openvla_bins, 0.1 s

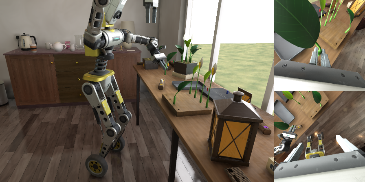R 82 -405 1108, -1 93 35, -36 33 -87, 110. L 212 -168 1427, 49 83 -28, -75 23 -62, 11. Base. Camera 1315, 1 -94 -35

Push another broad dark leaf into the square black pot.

128 128 128 128 128 128 255 128 128 128 128 128 128 0 128 128 137
